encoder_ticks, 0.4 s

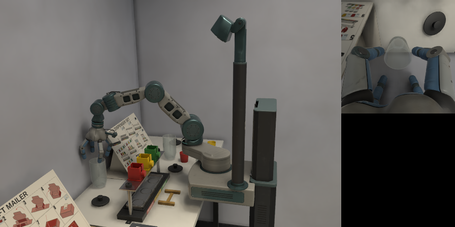R joints 33 -53 35 76 7 60 -32, 677 59 182, 17 0 -99, 68 72 11, 99, tips 0 -59 158, 59 0 158, 0 59 158, -59 0 158. Torso joints 582. Base. Camera -183 1470 851, 29 -92 -28, -96 -29 -4
2424,1442,2447,2909,2125,2732,1681,99,0,-59,158,59,0,158,0,59,158,-59,0,158,582,0,0,2048

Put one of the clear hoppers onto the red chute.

2430,1435,2447,2921,2124,2717,1683,100,0,-59,158,60,0,158,0,60,158,-60,0,158,582,0,0,2048
